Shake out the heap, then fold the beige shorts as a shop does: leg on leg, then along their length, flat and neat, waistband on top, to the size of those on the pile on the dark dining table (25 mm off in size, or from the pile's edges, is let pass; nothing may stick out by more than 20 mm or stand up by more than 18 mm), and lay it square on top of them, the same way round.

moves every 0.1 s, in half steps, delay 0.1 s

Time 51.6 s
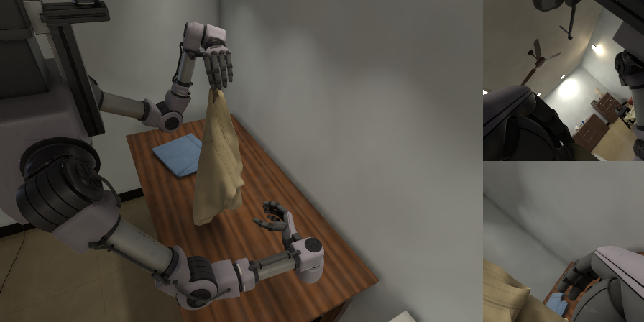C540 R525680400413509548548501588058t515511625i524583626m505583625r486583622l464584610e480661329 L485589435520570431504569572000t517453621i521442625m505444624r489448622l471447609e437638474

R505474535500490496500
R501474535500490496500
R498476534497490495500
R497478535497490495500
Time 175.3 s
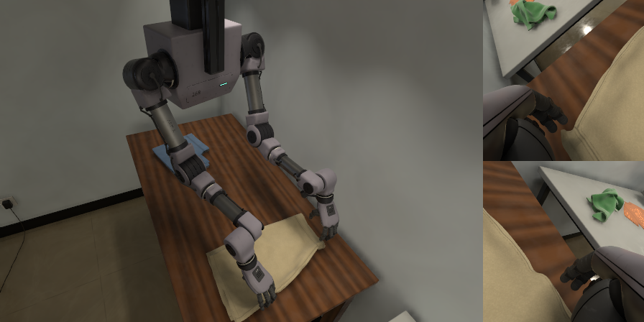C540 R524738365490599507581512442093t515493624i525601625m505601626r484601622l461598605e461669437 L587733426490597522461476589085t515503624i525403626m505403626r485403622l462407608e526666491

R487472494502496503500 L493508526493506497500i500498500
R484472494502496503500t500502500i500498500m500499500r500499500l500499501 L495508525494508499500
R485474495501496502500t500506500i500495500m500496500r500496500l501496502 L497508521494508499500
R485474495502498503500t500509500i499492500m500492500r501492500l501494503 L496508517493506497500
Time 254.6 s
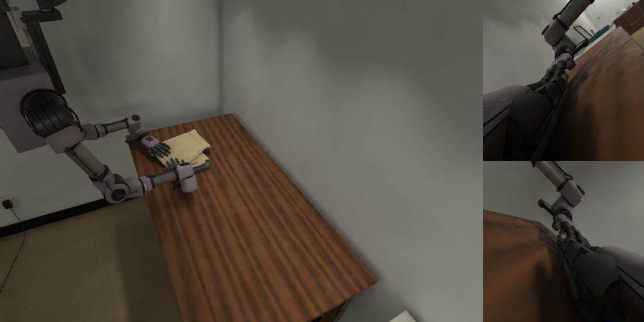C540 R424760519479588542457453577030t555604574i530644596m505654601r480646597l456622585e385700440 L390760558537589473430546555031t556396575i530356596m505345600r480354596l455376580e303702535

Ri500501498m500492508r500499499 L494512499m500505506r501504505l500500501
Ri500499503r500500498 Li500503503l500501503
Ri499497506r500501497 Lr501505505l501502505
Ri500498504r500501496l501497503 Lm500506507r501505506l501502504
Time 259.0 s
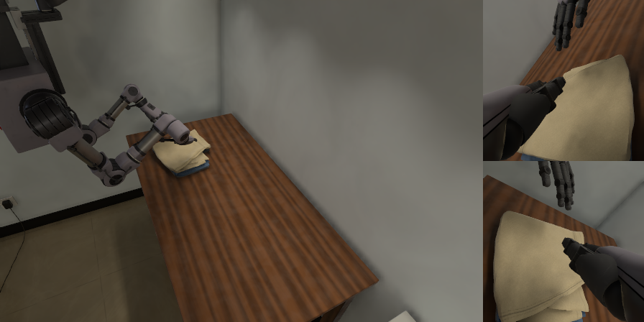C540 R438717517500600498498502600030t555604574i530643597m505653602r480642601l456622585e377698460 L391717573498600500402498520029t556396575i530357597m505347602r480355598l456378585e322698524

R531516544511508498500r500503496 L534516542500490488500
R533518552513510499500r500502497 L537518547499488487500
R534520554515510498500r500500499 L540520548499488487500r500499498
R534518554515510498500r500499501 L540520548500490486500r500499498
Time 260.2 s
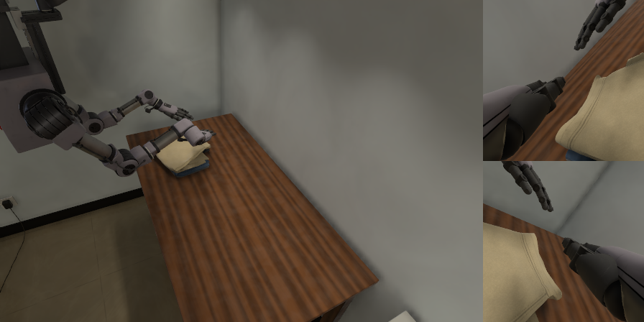C540 R457727547503597522516477596030t555604574i530643597m505653602r480645597l456622585e387691469 L414727599522597500403522499029t556396575i530357597m505347602r480358601l456378585e325693543

hold
R501508502502500499500 L503510501501500497500
R503516505503500498500 L510518501
R505526508506500498500 L514528503501500494500
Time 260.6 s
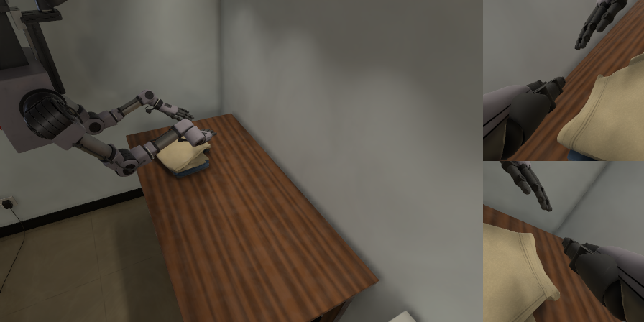C540 R458728547504597523516476596030t555604574i530643597m505653602r480645597l456622585e388691468 L414728599523597500403523499029t556396575i530357597m505347602r480358601l456378585e325693543

R508534509508500497500 L518532503502500492500
R508538509508500497500 L515538502501500490500
R505536508506500498500 L513536501501500490500
R503536508508500497500 L509538504501500490500
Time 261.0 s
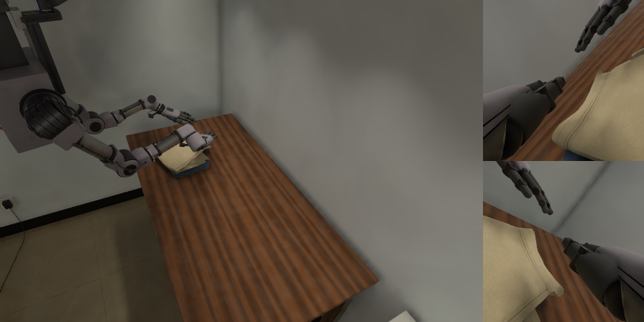C540 R459735550505596528516471594030t555604574i530643597m505653602r480645597l456622585e389691467 L418735599529596500404529500029t556396575i530357597m505347602r480358601l456378585e325693544

R503536508509500499500 L508538502499500491500
R500538504509500499500 L507538500499500491500
R502536503508500497500 L506538498502500492500
R501538502506500498500 L503538501502500492500
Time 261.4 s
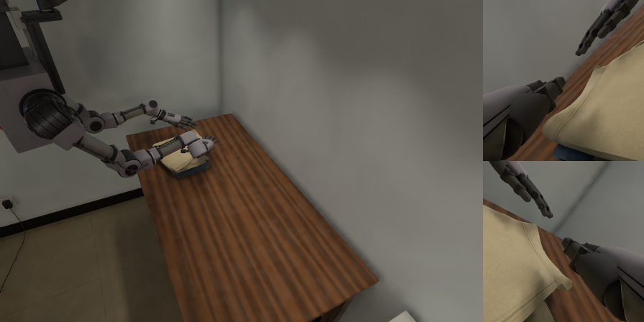C540 R460743551506594534515466593030t555604574i530643597m505653602r480645597l456622585e391691466 L420743600535594500406535500029t556396575i530357597m505347602r480358601l456378585e325692545

R499538503506500498500 L500538500500500493500
R497538502 L497538499
R496536500 L496538498
R497530499 L496532498
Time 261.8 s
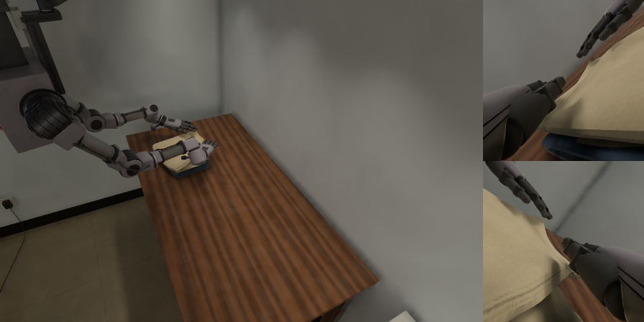C540 R460750552507593537515462591030t555604574i530643597m505653602r480645597l456622585e393690466 L420751600539592501408539500029t556396575i530357597m505347602r480358601l456378585e325692547

R500522500 L497522499
R500510500 L497510499
hold
hold
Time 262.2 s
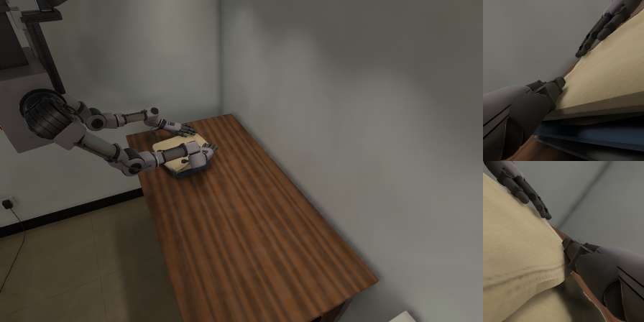C540 R459755552507593537515462591030t555604574i530643597m505653602r480645597l456622585e394689467 L419756599539592501408539500029t556396575i530357597m505347602r480358601l456378585e325691548

hold
R500502500 L500500500
R500506500 L500506500
R499510498 L498512501
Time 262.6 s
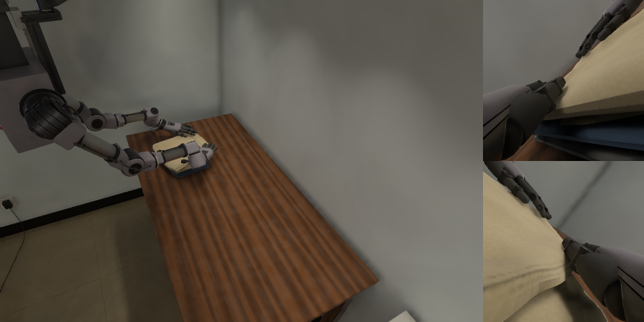C540 R459756552507593537515462591030t555604574i530643597m505653602r480645597l456622585e395689467 L419756599539592501408539500029t556396575i530357597m505347602r480358601l456378585e326691548

R501514497 L498514501
R501514497 L497514499
R500514500 L499514498
R499514498 L499514498
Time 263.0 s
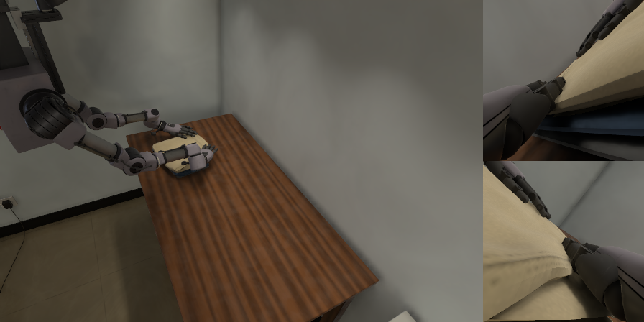C540 R459758551507593537515462591030t555604574i530644597m505653602r480645597l456622585e396688467 L419759599539592501408539500030t556396575i530356596m505347602r480358601l456378585e326690549

R499512498 L497512499500500500500r500497495
R498512497i500499501 L497512499i500501502r500496495
R498512497t501500500i500498502 L496512498i500502503r500496494
R498512497i500497503 L496514498r500496494
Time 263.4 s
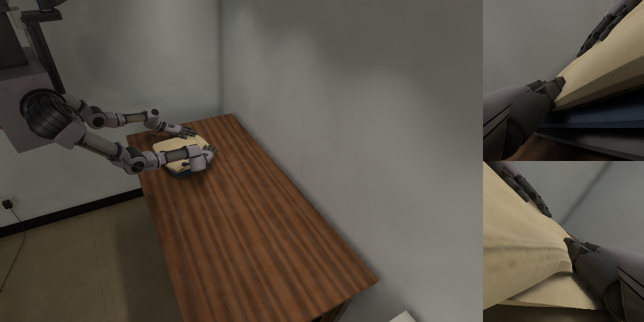C540 R459760552507592538515461591031t555604574i531645595m505654601r480645597l456622585e397687468 L419759600540592501408540500030t556396574i531355595m505347602r480356599l456378585e327690550

R497514495 Li500503504
R497514495i499496504m500499501 Lr500499498
R497514495t500499501 L495514496i499504504
R497514495i499495505
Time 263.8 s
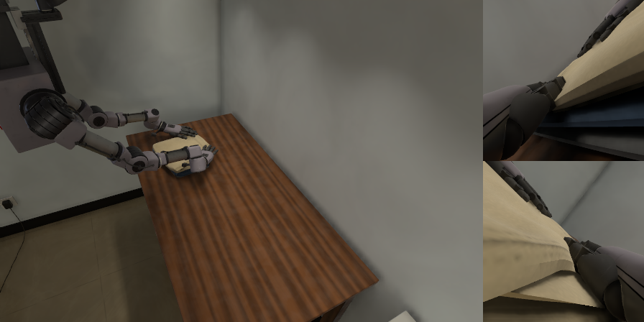C540 R459760552507592539515460591031t556604574i531645594m505654601r480645597l456622585e398687468 L419760600541591500409541500030t556396574i531355595m505346602r480357599l456378585e327689550

R497516495i499495506 L495516496t499499500i499504504
R496516493m500499502 Li499504505r500497496
Ri499495506 Lr500497495
Ri499495507m500498502 Lt501500500i499505506r500496494
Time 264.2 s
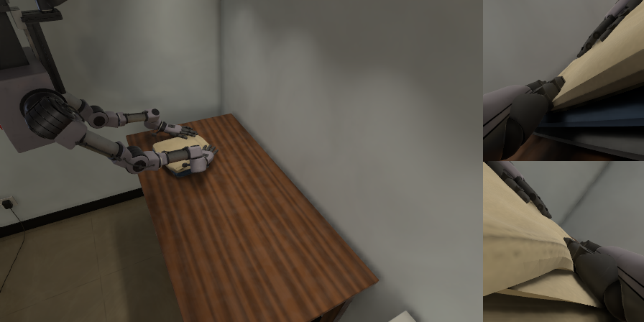C540 R460760552507592540515460590031t556603574i530644595m505654601r480645597l456622585e399687468 L420760600541591500409541500030t555396574i531355595m505346602r480357600l456378585e327689551

Rm500499500 Lt501500500r500496494
R496518493i499494507m500499500 L492516495i499506507
Ri499494506m500499500 Lr500499498
Rt499500500i499493507m500500501 Lt501501501
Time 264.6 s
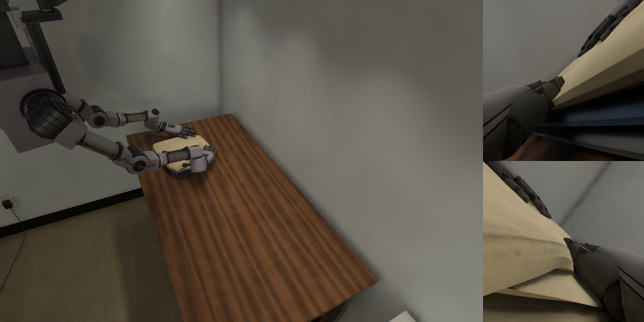C540 R460760552507591540515460590030t556603574i530644596m505653602r480645597l456622585e399686468 L420760600541591500409541500029t555395574i530355595m505346602r480356599l456378585e327689551

Rt498501500m500501500 L491518494i499507507
Rt497501500
Rt496501500 Li499507507r500497496
Rt496501500i499493508 Lr500497495
Ri499492508 Li499507508r500496494
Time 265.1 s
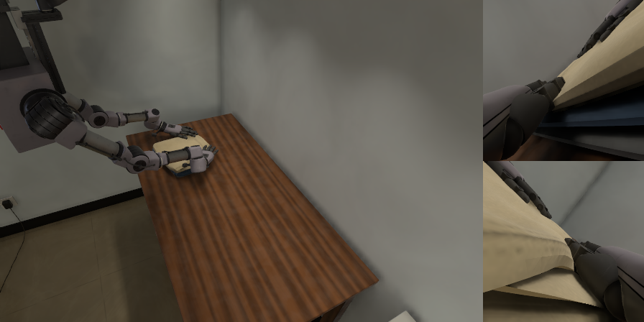C540 R460760552507592540515460590030t553604574i530645595m505654602r480645597l456622585e399686468 L420760600541591500409541500030t555396575i530356595m505347602r480357600l456378585e327689551

Rt497501501i499492509 Lt501501500r500496494
R495514492 L490514495i499508509r500496494
R495500492i499491509 L490500495r500498497
R493482493t498500500i499491509 L491482494t502501500r500499498
R495464496i499492508 L494462494i499507507
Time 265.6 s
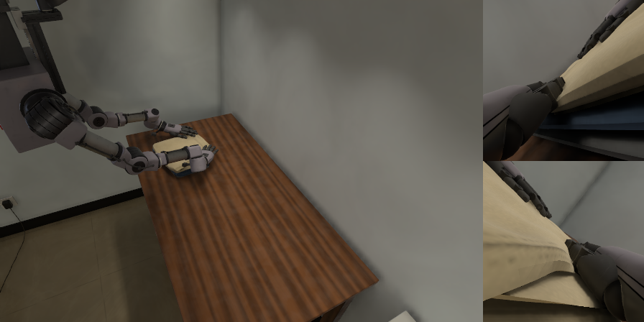C540 R460759552507592539515461591028t551605575i530642598m505654602r480645597l456622585e398687467 L419758600540592500408540500029t555397575i530358598m505347602r480356599l456378585e326690550

R496448500496502500500t503500500 L498446497500500504500
R498438501491502501500i500501500 L497440499501500509500t500499500i500498498
R496438498488500503500t503500500i501506494 L492442495500500512500i501494494r500497497
R491442489488500503500t502499500i501507493 L482444487500500514500t499499500i501494494
